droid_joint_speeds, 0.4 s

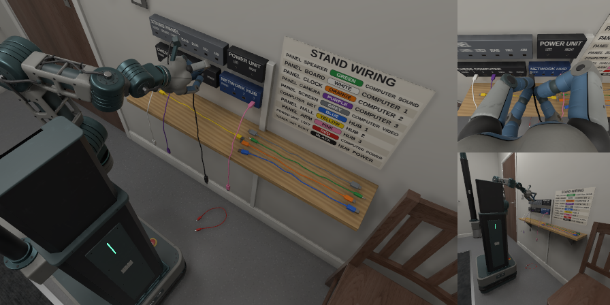R joints 118 38 -20 129 -59 22 117, -156 -510 1080, 4 -86 -51, -71 34 -62, 8, tips 0 -13 158, 21 0 124, 0 13 160, -16 0 159. Torso joints 492. Base. Camera -701 50 1693, 36 -49 -80, -80 -60 0

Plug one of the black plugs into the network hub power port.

[-0.37, -0.04, 0.74, 0.19, 0.56, -0.64, -0.59, 1.00, 0.000, 0.000, 0.000, 0.000, 0.000, 0.000, 0.000, 0.000, 0.000, 0.000, 0.000, 0.000, 0.000, 0.000, 0.000, 0.000]
